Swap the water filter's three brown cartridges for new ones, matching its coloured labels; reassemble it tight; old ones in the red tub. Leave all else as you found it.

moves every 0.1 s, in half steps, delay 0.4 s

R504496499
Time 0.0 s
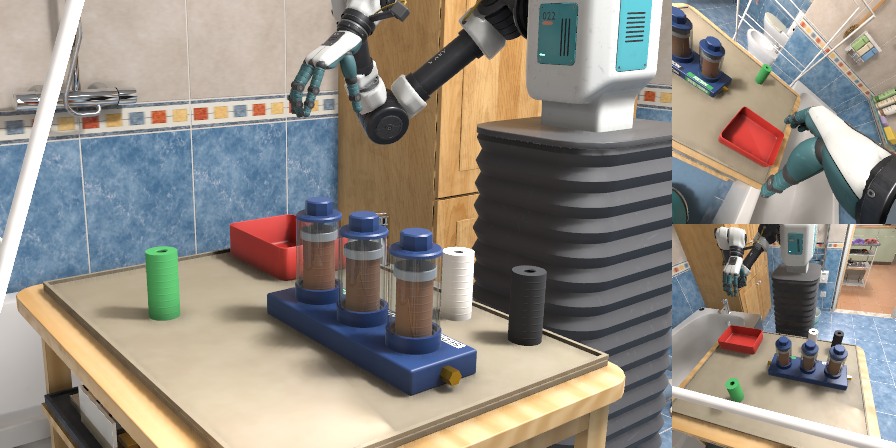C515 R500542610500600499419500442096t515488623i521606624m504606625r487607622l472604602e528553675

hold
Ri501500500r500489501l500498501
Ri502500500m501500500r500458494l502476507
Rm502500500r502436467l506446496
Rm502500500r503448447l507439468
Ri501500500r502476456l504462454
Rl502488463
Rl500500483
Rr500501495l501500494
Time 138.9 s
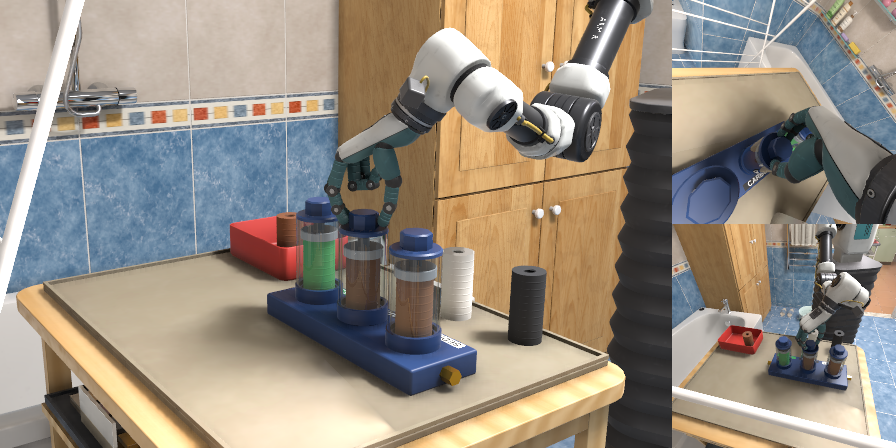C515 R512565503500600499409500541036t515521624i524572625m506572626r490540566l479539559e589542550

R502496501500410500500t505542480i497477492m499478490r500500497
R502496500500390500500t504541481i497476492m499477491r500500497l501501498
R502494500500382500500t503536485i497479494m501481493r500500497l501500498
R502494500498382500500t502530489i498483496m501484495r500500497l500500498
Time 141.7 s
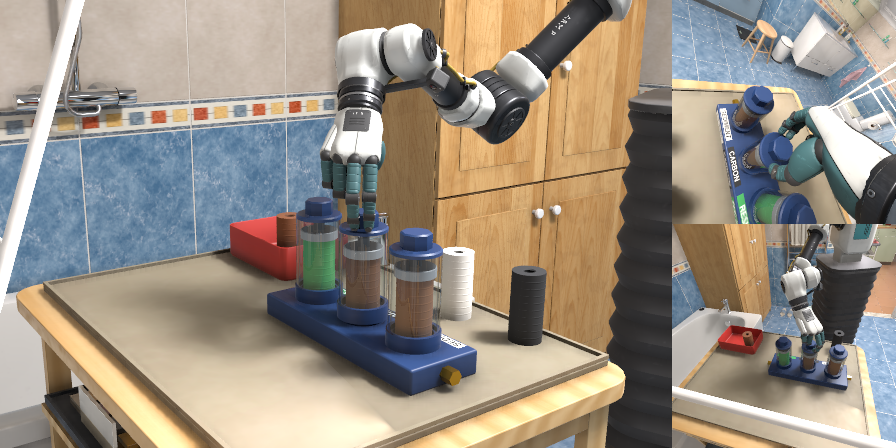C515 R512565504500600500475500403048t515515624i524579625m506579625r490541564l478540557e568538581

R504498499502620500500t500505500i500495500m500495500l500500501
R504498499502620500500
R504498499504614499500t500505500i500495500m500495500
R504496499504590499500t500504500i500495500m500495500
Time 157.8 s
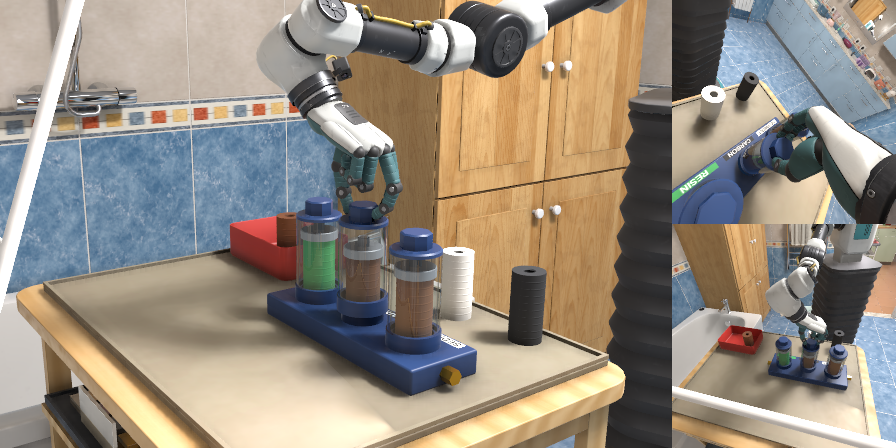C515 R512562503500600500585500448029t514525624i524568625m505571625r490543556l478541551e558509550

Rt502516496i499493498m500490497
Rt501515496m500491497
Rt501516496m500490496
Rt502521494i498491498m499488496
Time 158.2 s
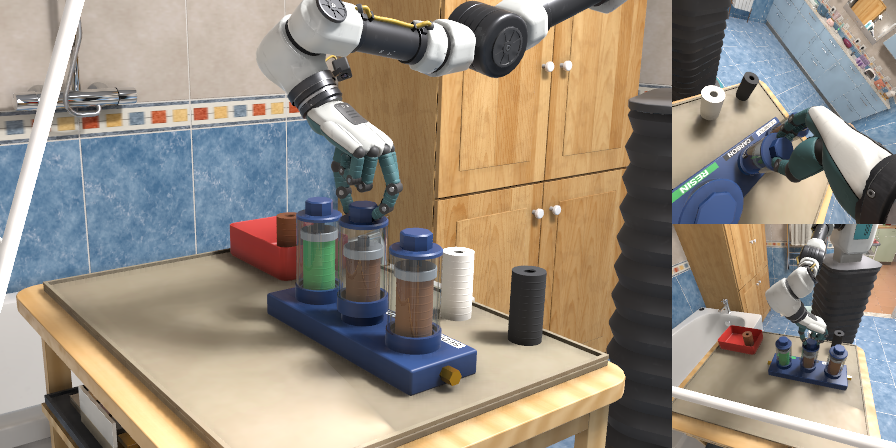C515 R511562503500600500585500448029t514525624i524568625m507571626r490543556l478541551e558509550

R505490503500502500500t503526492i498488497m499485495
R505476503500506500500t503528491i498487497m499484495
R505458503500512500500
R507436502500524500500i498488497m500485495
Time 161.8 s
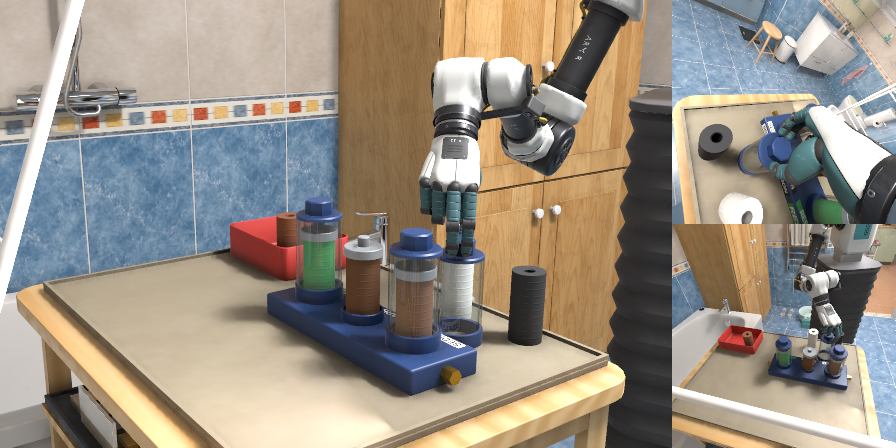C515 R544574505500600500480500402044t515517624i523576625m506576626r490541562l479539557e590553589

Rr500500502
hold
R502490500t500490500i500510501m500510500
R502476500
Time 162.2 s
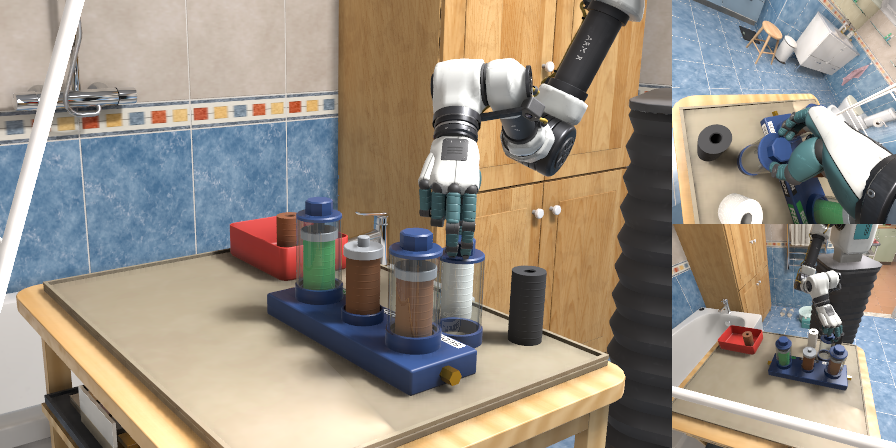C515 R544575505500600500480500402044t515517624i523576625m506576626r490541564l478539559e590554589

R498460500i500508500
R493448504
R478450510
R454466520
R430486524
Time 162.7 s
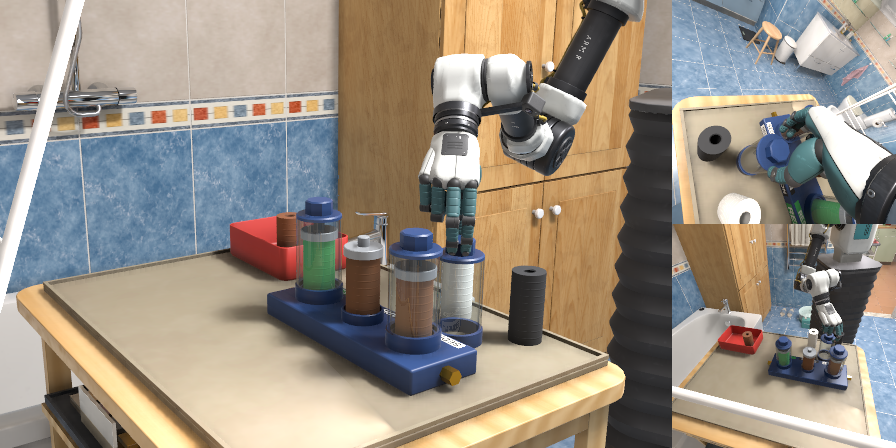C515 R544571505500600500480500402062t515508624i523585626m506585626r490540566l478539559e589553588

R410500519
R404504504
R408506480
R424506468
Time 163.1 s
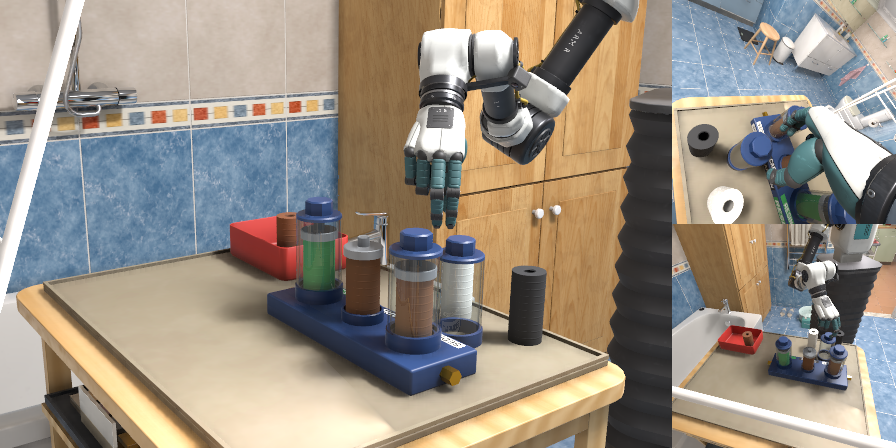C515 R537564507500600501480500402063t515507624i523586625m506586626r490540566l478539559e581549591

R447502470
R470500481
R488498493
hold
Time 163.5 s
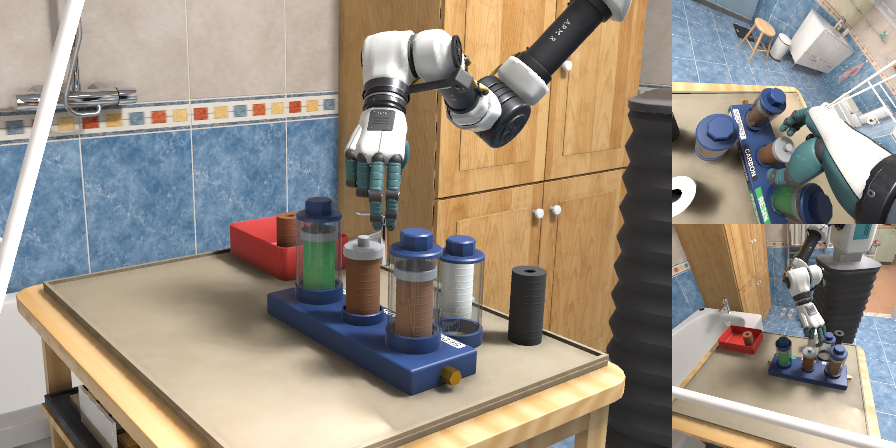C515 R518566507501600500480500402063t515507624i523586625m506586626r490540566l478539559e571541590

hold
hold
R502510500
R501524498
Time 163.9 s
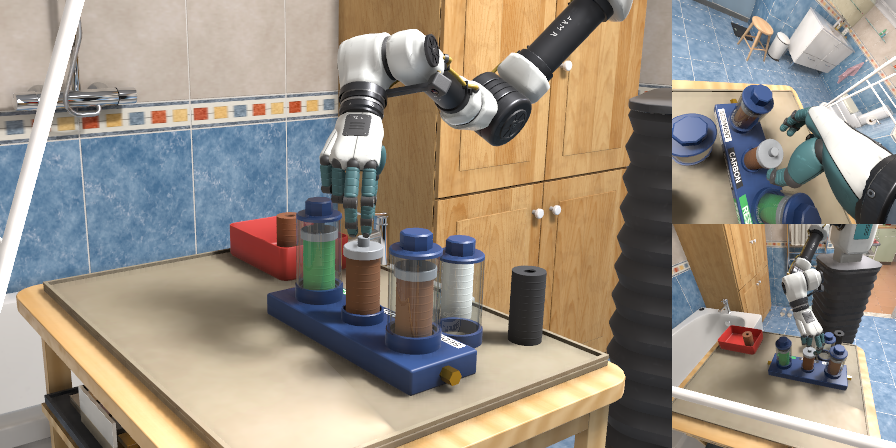C515 R512566503500600500480500402063t515507624i523586625m506586626r490540566l478539559e569539582

R502534500
R502536500t500506500i500495500m500495500
R502530501
R502520501i500495500m500495500
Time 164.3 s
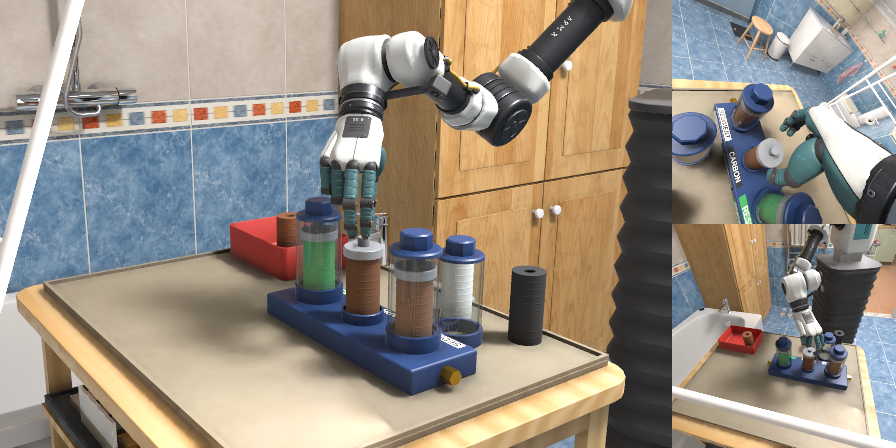C515 R512568503500600500480500402063t515507624i523586625m506586626r490540566l478539559e569539582

R502508501t500504500i500495500m500495500
Rt500504500i500495500m500495500
R504496499t500504500i500495500m500495500
Rt501500500i500499500m500499500
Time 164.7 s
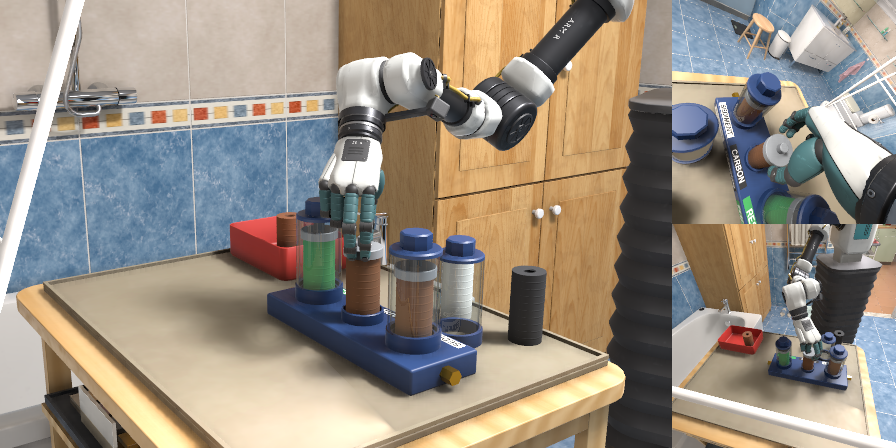C515 R511576503500600500480500402054t515512624i523581625m506581626r490540566l478539559e571541581

Rt501514498i500494499m500493498r500500499l500500499
Rt503529494i499487498m500487496r500500497l501500497
Rt504539489i498481496m500482494
Rt503538489r500500497
Rt503539488i498480496m499480494r500500497l501501498
Rl500500498
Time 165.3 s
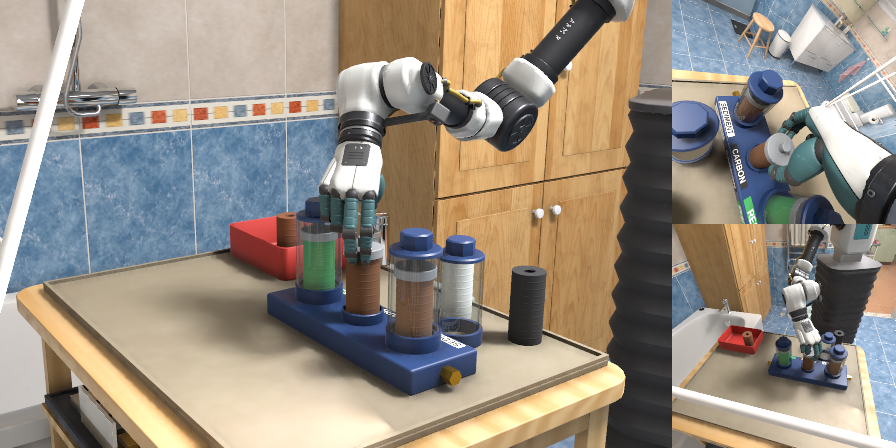C515 R511576503500600500480500402048t515514624i524577625m506577626r490540566l478539559e571541581

Rr500500497l500500498
R502494501l500500498
Rr500501497l500501498
hold
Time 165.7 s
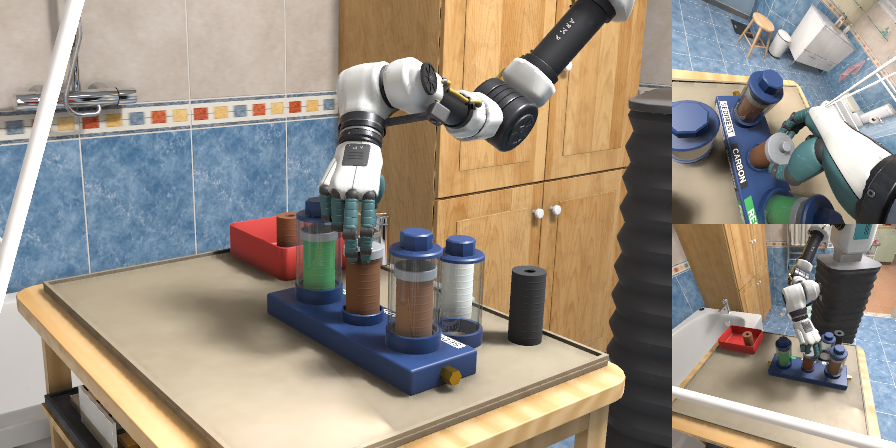C515 R511576504500600500480500402045t515516624i523576625m506577625r490540562l479539556e571541581

R502492501
R502484501i498480495r499501498l500501498
R502476500
R504468499
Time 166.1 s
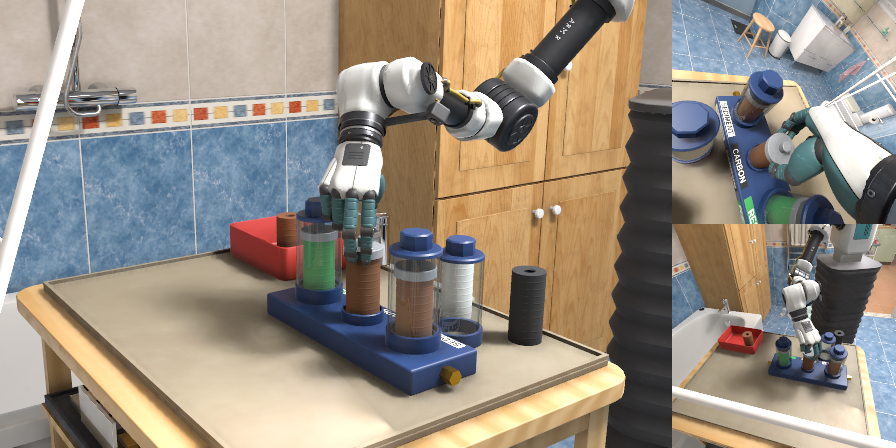C515 R512576503500600500480500402045t515516624i524576625m505576625r490541558l479540553e571541581

R504462499
R504466501
hold
R502494501
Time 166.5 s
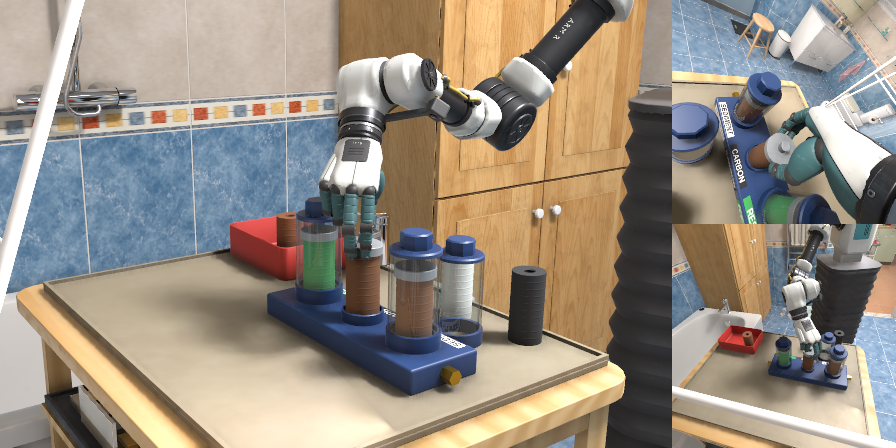C515 R511574503500600501480501402045t515516624i523576625m505576625r490542556l478541551e571541581

hold
hold
R517494508
R533492516t502539487r500501500
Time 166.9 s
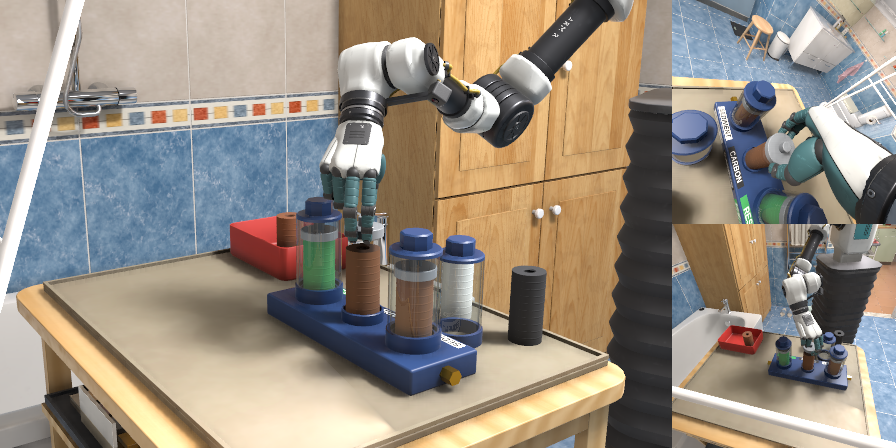C515 R512569503500600500480500402045t515516624i523576625m505576625r490542556l478541551e570540582

R557488529
R577484534
R595480523
R602480505
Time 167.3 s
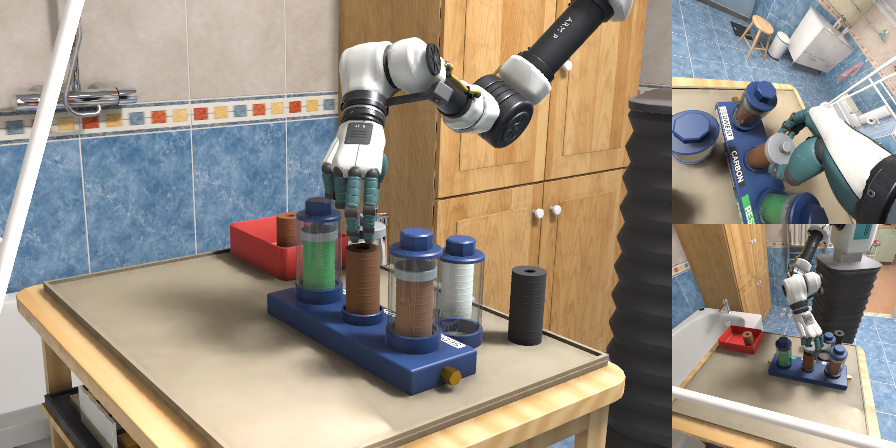C515 R513569504500600500480500402045t515516624i523576625m505576625r490542556l478541551e570540583

R597486486500500498500
R580498475
R556518477
R534536487t502530492i499485497m501485495
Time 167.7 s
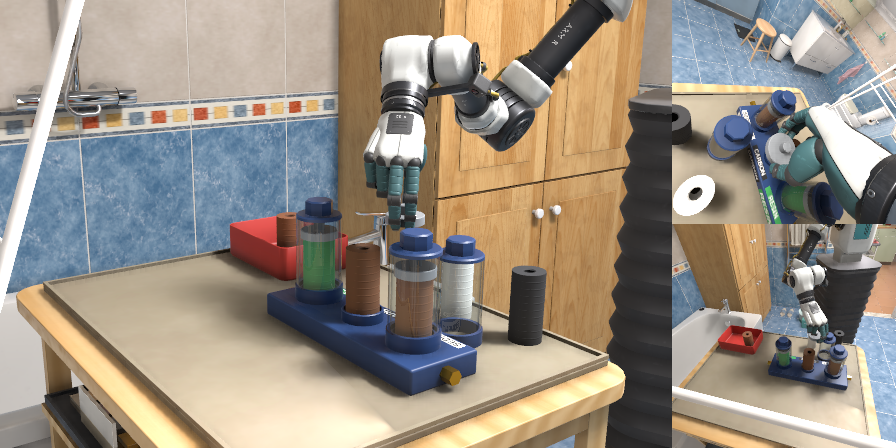C515 R531566509499600500480500402045t514516624i523576625m505576625r490543556l478541551e576545595

R515536494500500500500t501510499i500495500m500495499
R504526499t500499500i500501500m500501500
R500512500t500497500i499503500m499503500
R502504500t500496500i499505500m499505500
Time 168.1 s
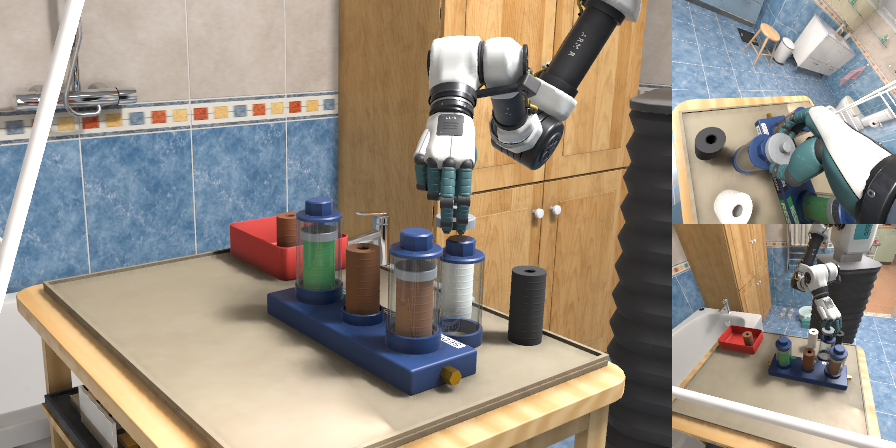C515 R543568506500600500480500402045t514516624i523576625m505576625r490543556l478541551e585551591

R504498499t501494500i500507500m500507500r500500503l500500503
Rt501497500i500505500m501504500r500499504l500499503
Rt501499500i501501500m501501500r500498507l501498506
R502488500t501499500i500502500m501502500l500499504
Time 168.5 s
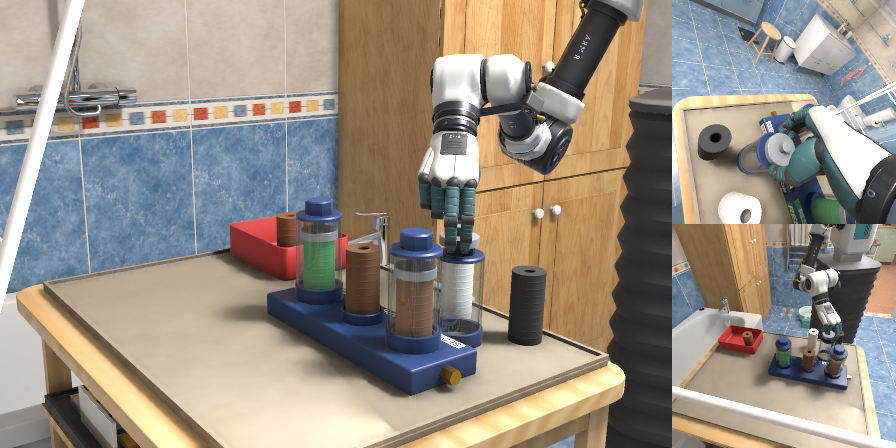C515 R544573506500600500480500402051t514513624i523579626m505579626r490543556l478541551e589553590

R502472500r500501503l500500503
R500456498500504500500t500501500i500500499m501500500r500500502l500500502
R498444499500510500500t500501500i500499500m500499500r500500502
R479446499500516500500r500499502
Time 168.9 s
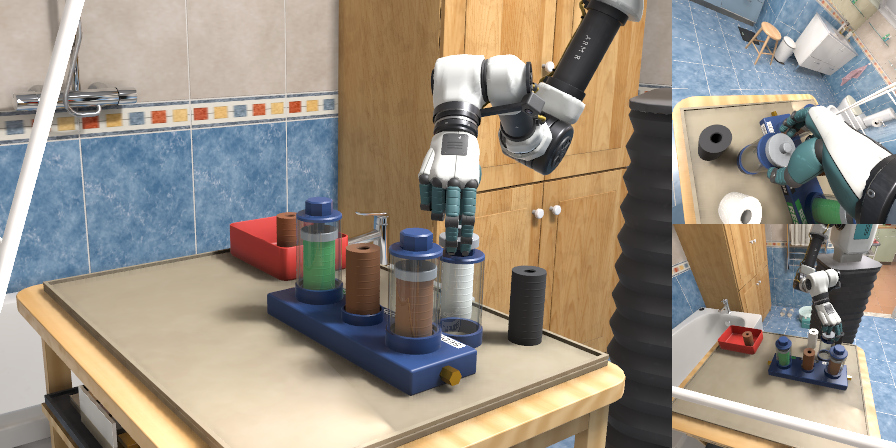C515 R544573505500600500480500402059t515509624i524584626m506584626r490541562l478540556e590553590

R452460498500522500500l501500501
R422482495500528500500
R402498494500532500500r500500501
R393514494500534502500
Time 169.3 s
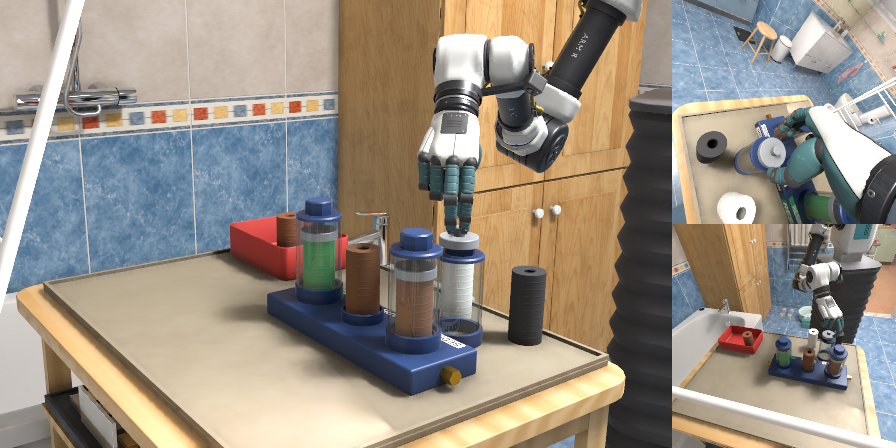C515 R542563505500600500474500403059t515510624i524584625m506584626r490541565l478540558e586551588

R398528495500534502500
R422536495500530502500
R456534497500522502500
R483526498500512502500
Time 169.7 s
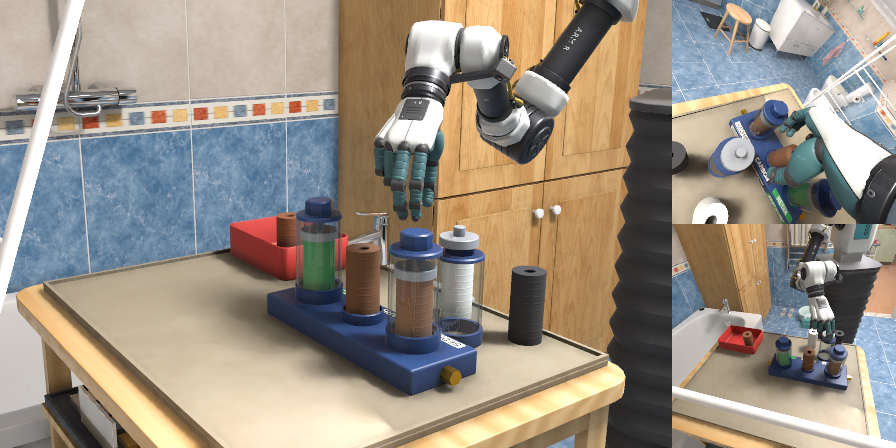C515 R524563504501600500454500411059t515510624i524584626m506584626r490540566l479540559e578546584

R496512501
hold
hold
R504498499
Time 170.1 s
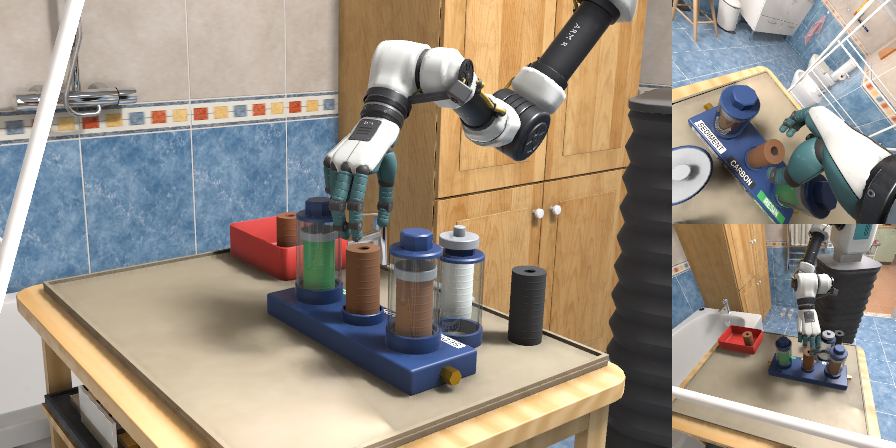C515 R512570504501600500441500419059t515510624i524584626m506584626r490541566l479540559e577545580

R504500499
R501510498
R500524498t500505500i500496500m500495500
R500536498
R502540500t500505500i500495500m500495500
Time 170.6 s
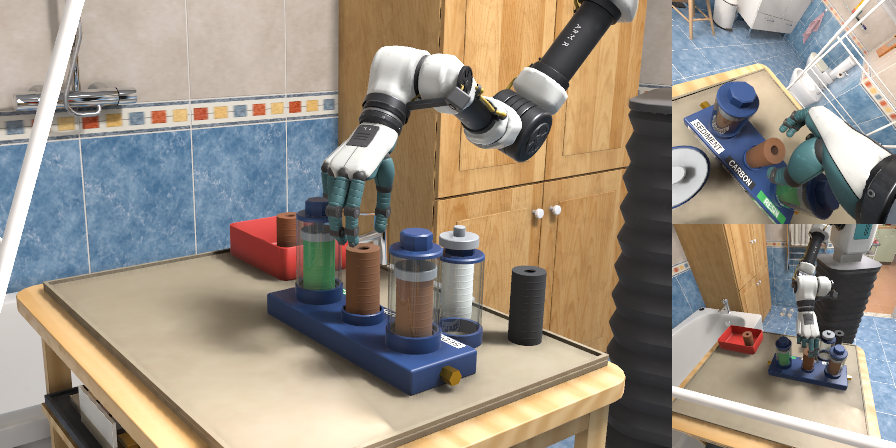C515 R512570504500600500441500420059t515510624i524584626m506584626r490541566l479540559e577545580

R502532500498502500500t500504500i500495500m500494500
R502520500t500504500i500495500m500494500
R502508501t500504500i500494500m500494500
Rt500504500i500494500m500494500
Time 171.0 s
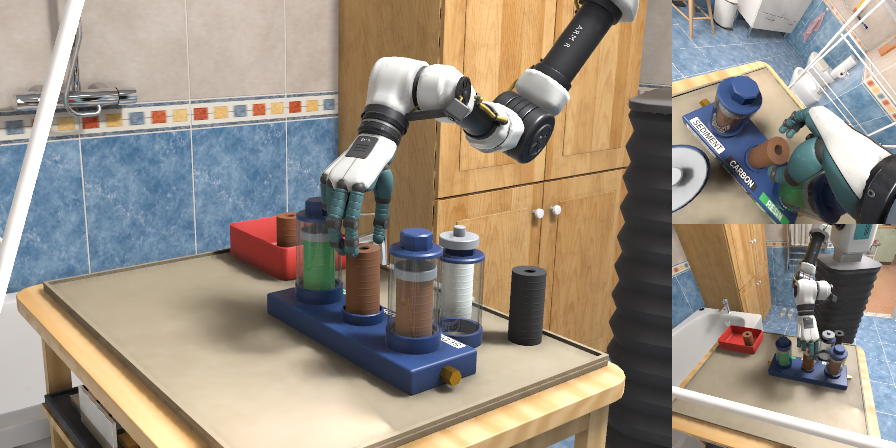C515 R511576503500600500441500419052t515514624i523581626m506580626r490541566l479540559e579547579

Rt500504500i500494500m500499500
Rt499500500i500499500m500498499
Rt501515497i499492498m500491497r500500498
R502490501t503531491i498485496m500484494r500500497l500500497
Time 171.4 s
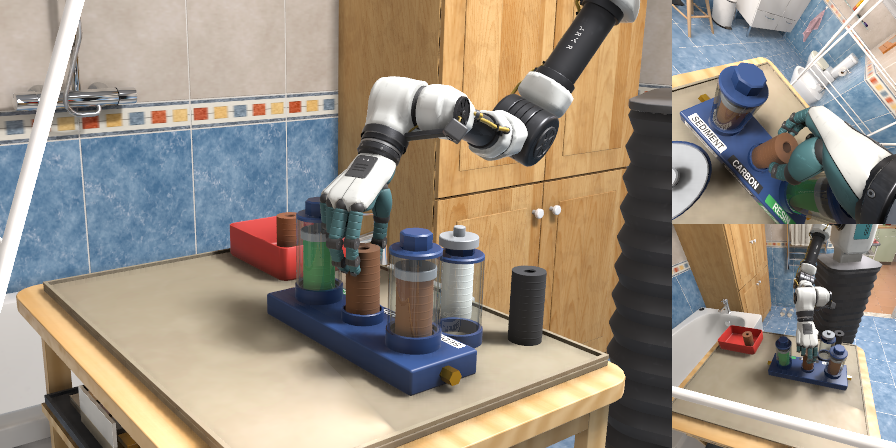C515 R511580503500600499440500420042t515517624i523575626m506574626r490541566l479540559e580547579

R502478501t504542484i498479493m499478491
R502462500m499479492r500500497
R501448498t504541484i498477493m499477491r500500497l501501498
R504440499500506502500m500479492l501501498
R504436499500514502500r500500497l501501498
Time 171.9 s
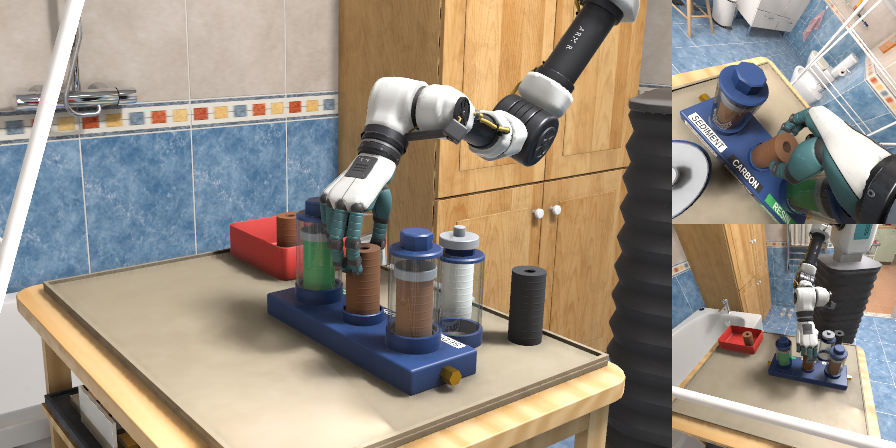C515 R511580504500600500440500420036t515521624i524572625m506572625r490540564l479540557e580547580

R504426499500522500500l500500498
R502426501500530498500r500501497l500500498
R500418500500536500500
R502416501502540500500r500501498l500501498
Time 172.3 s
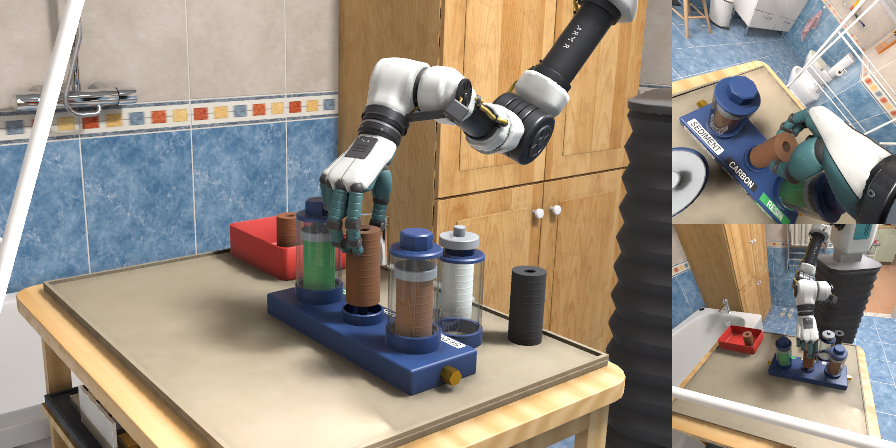C515 R511570503499600500437499423035t515521624i525571625m505571625r490540561l479541554e578546579

R501410506502540500500
R500408515500540500500r500501498
R493418531500538500500
R486434549500538500500
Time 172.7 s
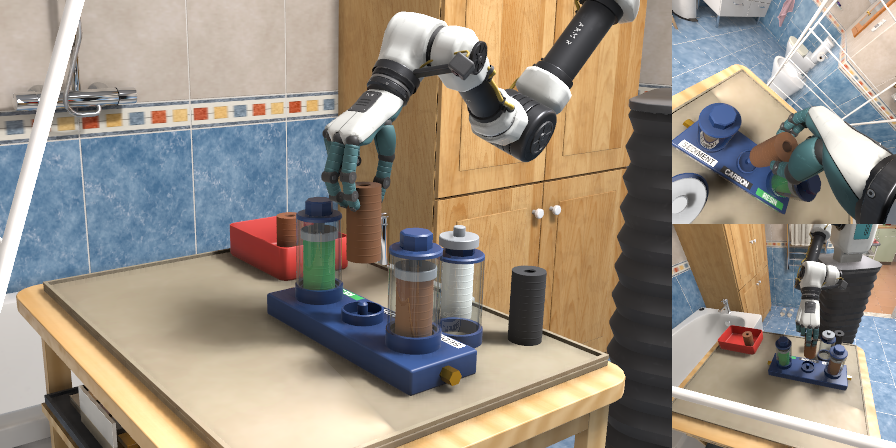C515 R511555503500600500420500440035t515521624i525571625m505571625r490541558l479541552e577544572

R478454568502538500500
R477480578502538500500
R474498583500538500500
R476510583500538500500
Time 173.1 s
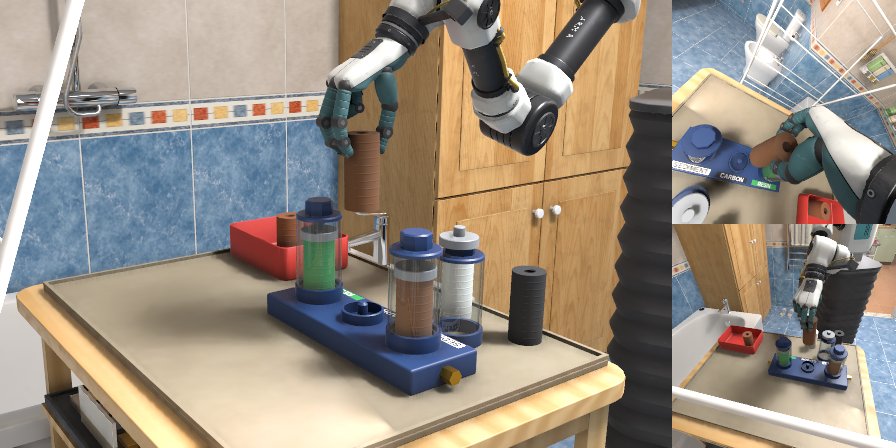C515 R509539509500600499407500464035t515521624i525571625m505571625r490542556l478542551e574540566

R476514583500538500500
R476516583502538500500t506541483i496477492r499501500
R476516583502538500500
R474516583500540502500
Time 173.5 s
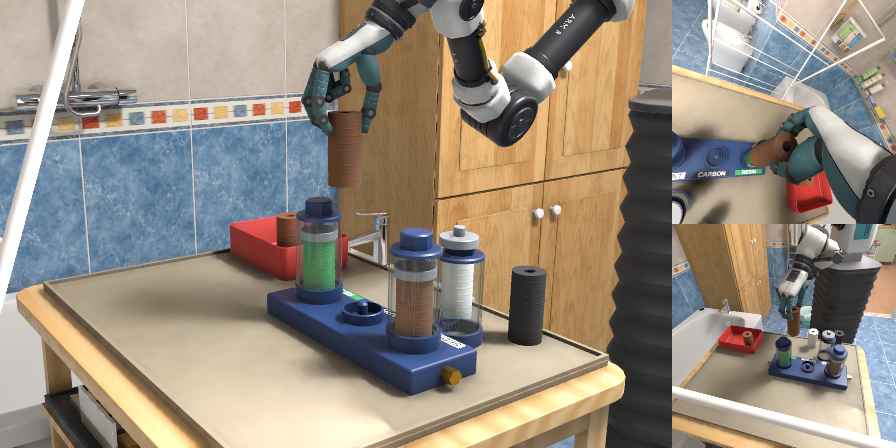C515 R504538523500600499401500486035t515521624i525571625m505571625r490542556l478542551e569538575

R473516581500540502500
R475514581500538500500
R475514581500538500500
R474514583500540500500
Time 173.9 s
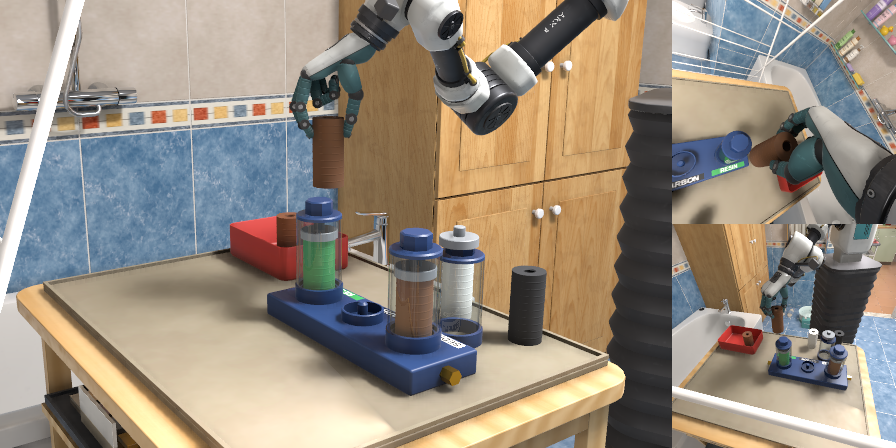C515 R499542540500600500401500513035t516521624i525571625m505571625r490543556l478542551e565535591

R475516581500540500500
R474516583502540500500
R473514581502538500500
R473514581500538500500
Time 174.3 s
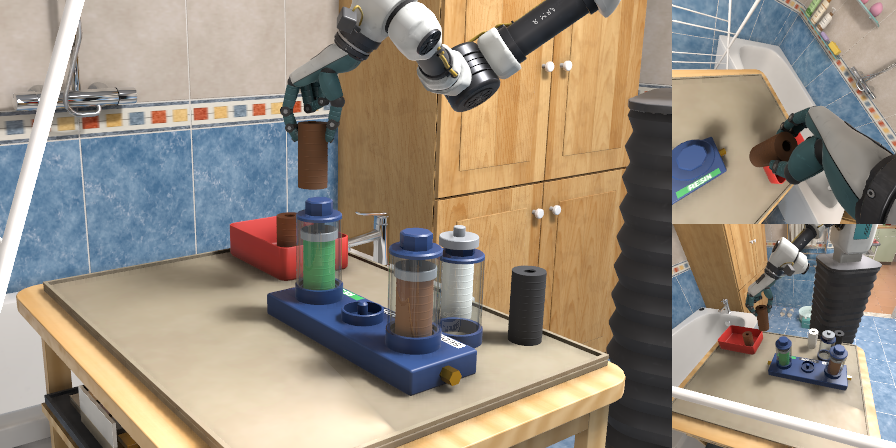C515 R493546556500600500408500540035t516521624i525571625m505570625r490543556l478542551e561528607

R475516581500538500500
R475520581500540500500
R476526576500540500500
R477536572500538502500
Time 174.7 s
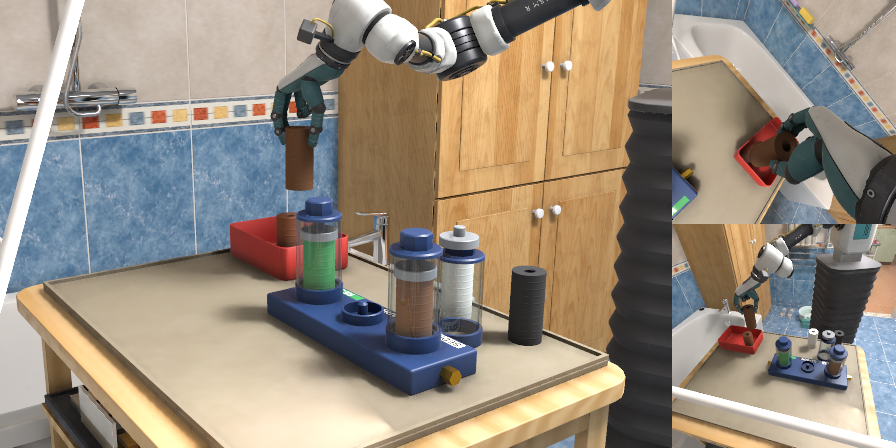C515 R486550575500600500425500566035t516521624i525571625m505570625r490543556l478542551e556512622

R481550563500538502500t504541483i495476492m500481493
R486562549500538500500
R493562531502534500500
R499550513502524500500
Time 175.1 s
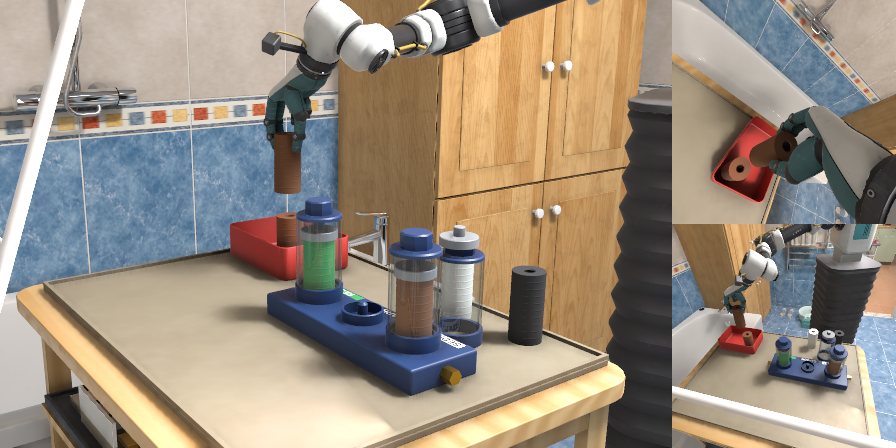C515 R481557591500600500445500584035t516521624i525571625m505570625r490543556l478542551e556507625

R504532501502514500500
R504512499
R504500501500502502500
hold
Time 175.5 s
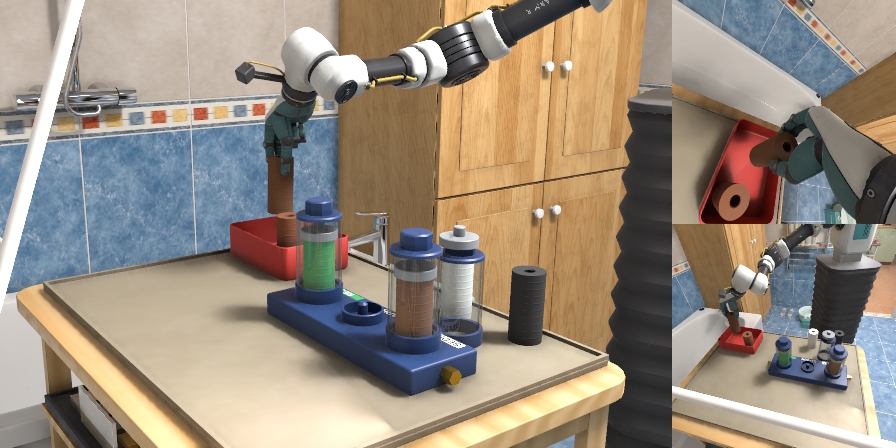C515 R478568598500600500465500594035t516521624i523572625m505571625r490543556l478542551e558518618

hold
R506508499501500498500
R508522498503500495500t503541484
R508542498
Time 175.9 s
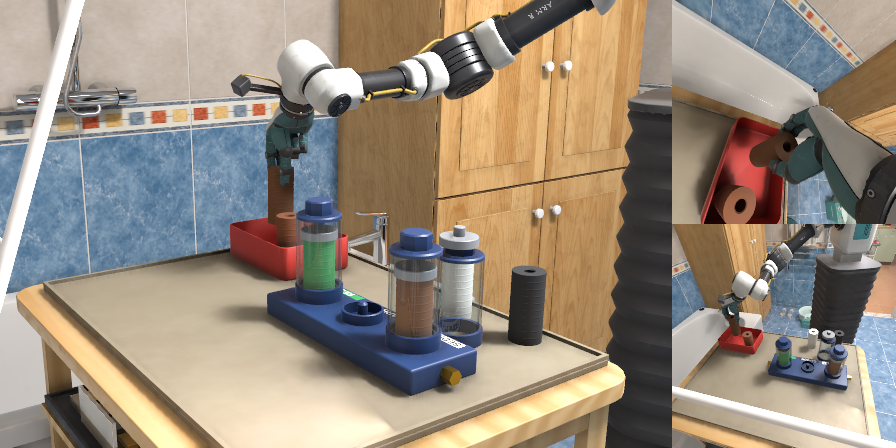C515 R478571599500600500469500595035t516521624i523572625m505571625r490543556l478542551e559523613

R504552501
R504556501
R504550499500500500500t502532489i498482495m501485495
R504536499t500511498i499494499m501495499
